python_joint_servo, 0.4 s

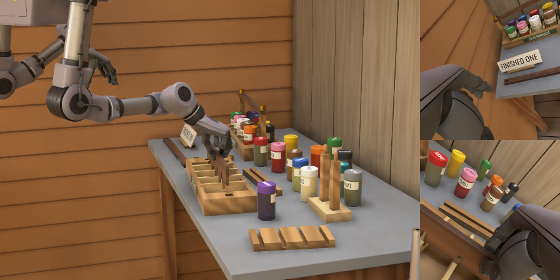R joints -20 -2 106 -25 -51 41, 372 -308 109, 8 1 -100, 85 -53 6, 2, tips 15 37 124, 21 54 126, 5 54 125, -12 43 56, -28 40 51. L joints -13 12 135 8 -85 8, 385 300 266, 0 0 -100, -100 0 0, 96, tips 15 12 123, 26 -105 124, 5 -106 125, -16 -106 122, -40 -102 103. Torso joints 654. Base. Camera -840 -1558 588, 67 70 -24, 72 -69 -3
right.servo_j([-0.344, -0.043, 1.848, -0.435, -0.891, 0.712])
right.gripper.move(0.002)
right.move_thumb(0.015, 0.037, 0.124)
right.move_index(0.021, 0.054, 0.126)
right.move_middle(0.005, 0.054, 0.125)
right.move_ring(-0.012, 0.043, 0.056)
right.move_little(-0.028, 0.040, 0.051)
left.servo_j([-0.218, 0.205, 2.351, 0.132, -1.476, 0.144])
left.gripper.move(0.096)
left.move_thumb(0.015, 0.012, 0.123)
left.move_index(0.026, -0.105, 0.124)
left.move_middle(0.005, -0.106, 0.125)
left.move_ring(-0.016, -0.106, 0.122)
left.move_little(-0.040, -0.102, 0.103)
torso.move(0.654)
base.move(0.000, 0.000, 0.000)

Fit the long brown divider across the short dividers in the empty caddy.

right.servo_j([-0.349, -0.035, 1.836, -0.435, -0.868, 0.739])
right.gripper.move(0.000)
right.move_thumb(0.020, 0.071, 0.106)
right.move_index(0.019, 0.034, 0.117)
right.move_middle(0.005, 0.039, 0.116)
right.move_little(-0.027, 0.040, 0.051)
